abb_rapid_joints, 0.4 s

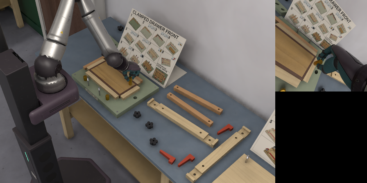R joints -23 51 -50 128 -56 -50 54, 455 -79 135, 0 0 -100, 99 10 0, 11, tips 15 32 124, 25 57 126, 7 60 125, -10 43 56, -22 42 51. Torso joints 830. Base. Camera -437 -1155 1440, 46 53 -71, 75 -66 0
MoveAbsJ [-23.3,50.7,-49.6,128.2,-55.5,-49.7,54.0], vmax, fine, tool0;
g_MoveTo 11.3;
Set_thumb [15.2,32.5,124.0];
Set_index [24.6,57.3,125.7];
Set_middle [6.8,60.2,124.6];
Set_ring [-10.2,42.5,55.8];
Set_little [-21.9,41.8,51.1];
Set_torso [830.4];
Set_base [0.0,0.0,0.0];

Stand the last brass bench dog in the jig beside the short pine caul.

MoveAbsJ [-14.7,59.5,-47.6,125.7,-49.6,-54.8,51.1], vmax, fine, tool0;
g_MoveTo 0.0;
Set_thumb [17.2,51.4,117.5];
Set_index [22.2,47.9,122.4];
Set_middle [6.2,52.4,121.3];
Set_ring [-10.3,42.8,55.4];
Set_little [-21.2,41.0,52.0];
Set_base [-0.1,-0.1,0.0];
